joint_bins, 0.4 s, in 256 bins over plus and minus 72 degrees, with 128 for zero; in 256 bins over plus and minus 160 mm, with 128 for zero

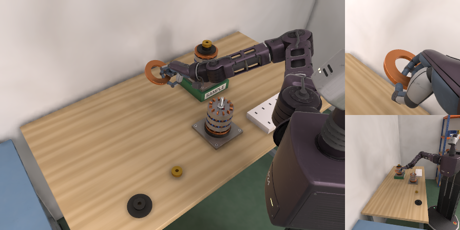R joints 89 106 -111 121 -6 -32 110, 432 -459 225, 60 -2 -80, 72 -43 55, 9, tips 15 24 91, 15 53 92, 5 38 52, -8 36 47, -18 35 43. Torso joints 718. Base. Camera 303 350 891, 9 -69 -72, -99 -12 0

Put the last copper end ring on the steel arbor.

128 128 128 128 128 128 128 0 128 128 128 128 128 128 128 128 128 128 128 128 128 128 128 128 35 145 128
